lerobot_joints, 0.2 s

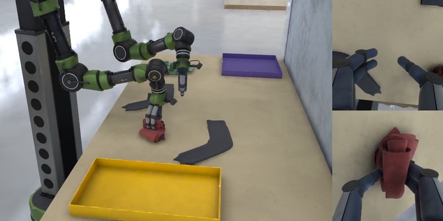R joints -13 9 95 15 -100 108, 509 -149 832, -1 -42 -91, -2 -91 42, 10, tips 0 -10 144, 12 18 146, -12 17 147. L joints -11 14 101 34 -92 129, 554 69 916, 1 0 -100, 33 -94 1, 37, tips 0 27 145, 12 -27 147, -12 -26 146. Torso joints 638. Base. Camera 1097 -1425 1571, -35 83 -43, 92 38 0
{"right_j1.pos": -13.4, "right_j2.pos": 9.3, "right_j3.pos": 95.2, "right_j4.pos": 14.7, "right_j5.pos": -100.1, "right_j6.pos": 107.8, "right_grip.pos": 8, "right_thumb_x.pos": 0.0, "right_thumb_y.pos": -9.8, "right_thumb_z.pos": 143.6, "right_index_x.pos": 11.5, "right_index_y.pos": 18.0, "right_index_z.pos": 145.8, "right_middle_x.pos": -11.5, "right_middle_y.pos": 16.5, "right_middle_z.pos": 146.7, "left_j1.pos": -10.7, "left_j2.pos": 14.3, "left_j3.pos": 101.3, "left_j4.pos": 33.9, "left_j5.pos": -91.8, "left_j6.pos": 128.6, "left_grip.pos": 29, "left_thumb_x.pos": 0.0, "left_thumb_y.pos": 27.3, "left_thumb_z.pos": 145.2, "left_index_x.pos": 11.5, "left_index_y.pos": -26.5, "left_index_z.pos": 146.5, "left_middle_x.pos": -11.5, "left_middle_y.pos": -26.5, "left_middle_z.pos": 146.2, "t1.pos": 638.0, "forward.pos": 0.0, "left.pos": 0.0, "turn_left.pos": 0.0}

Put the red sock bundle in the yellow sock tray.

{"right_j1.pos": -11.1, "right_j2.pos": 9.6, "right_j3.pos": 102.4, "right_j4.pos": 19.5, "right_j5.pos": -105.6, "right_j6.pos": 109.1, "right_grip.pos": 0, "right_thumb_x.pos": 0.0, "right_thumb_y.pos": 9.4, "right_thumb_z.pos": 133.6, "right_index_x.pos": 11.5, "right_index_y.pos": 1.1, "right_index_z.pos": 139.8, "right_middle_x.pos": -11.5, "right_middle_y.pos": -3.0, "right_middle_z.pos": 139.3, "left_j1.pos": -10.7, "left_j2.pos": 14.3, "left_j3.pos": 101.5, "left_j4.pos": 33.9, "left_j5.pos": -91.9, "left_j6.pos": 128.7, "left_grip.pos": 29, "left_thumb_x.pos": 0.0, "left_thumb_y.pos": 27.1, "left_thumb_z.pos": 145.1, "left_index_x.pos": 11.5, "left_index_y.pos": -27.1, "left_index_z.pos": 146.8, "left_middle_x.pos": -11.5, "left_middle_y.pos": -26.5, "left_middle_z.pos": 146.2, "t1.pos": 638.1, "forward.pos": 0.0, "left.pos": 0.2, "turn_left.pos": 0.0}
